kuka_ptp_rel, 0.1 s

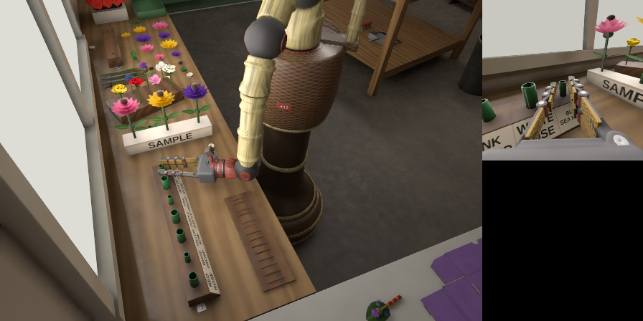R joints 6 57 55 56 -107 82 -11, 590 -323 920, 21 -97 -9, -98 -21 1, 27. Torso joints 416. Base. Camera 1239 148 1772, -65 -20 -73, -30 95 0

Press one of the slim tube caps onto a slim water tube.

PTP_REL {A1 -0.80, A2 -1.77, A3 1.27, A4 0.52, A5 0.80, A6 0.15, A7 -0.07}
GRIP(36.3)
